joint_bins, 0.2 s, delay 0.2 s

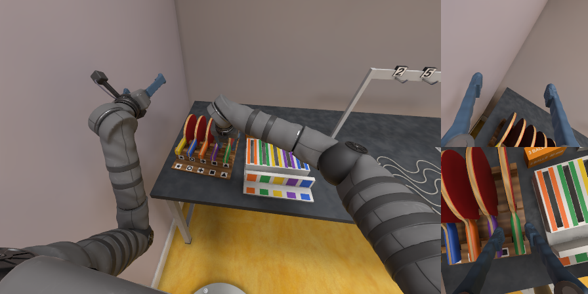R joints 77 -3 -83 69 -157 103 39, 628 112 916, 37 0 -93, -1 -100 0, 42. L joints 22 8 15 134 25 -85 -134, 596 407 1166, 95 28 -8, 30 -89 34, 124. Camera 100 19 1430, 70 16 -70, 23 -97 0

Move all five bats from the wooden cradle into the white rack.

128 127 119 120 138 113 132 86 128 128 128 128 128 128 128 255
